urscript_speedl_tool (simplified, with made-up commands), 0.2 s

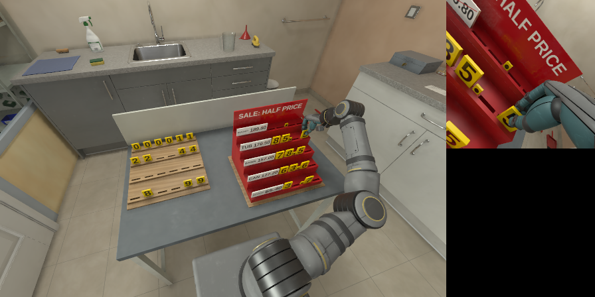R 366 512 603, 0 100 7, -32 -7 95, 3, tips 12 32 105, 18 47 106, 3 47 106. Base. Head -17 46. Camera 698, 0 72 70, 100 0 0

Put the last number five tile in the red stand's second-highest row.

speedl(in_tool([0.000, 0.000, 0.000, 0.00, 0.00, 0.00]), a=5)
rq_move(242)
set_thumb([0.000, -0.024, 0.003])
set_index([0.000, 0.013, 0.002])
set_middle([-0.002, 0.015, 0.004])
set_base([0.000, 0.000, 0.00])
set_head([0.00, 0.00])
